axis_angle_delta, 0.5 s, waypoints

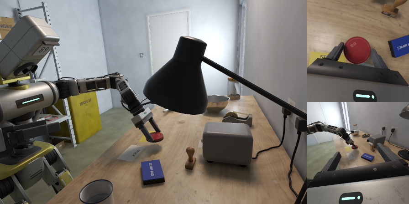R 430 -197 265, 42 90 -7, 90 -40 17, 110. L 564 206 60, 53 -1 -85, -2 -100 0, 81. Camera 851 -514 428, -35 90 -26, 94 34 -8

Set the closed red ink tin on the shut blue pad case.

right position: 0.0 0.0 0.0
left position: 1.2 -16.8 -0.1; rotation: -0.01 -0.02 -1.00 17.8; gripper: 7.6
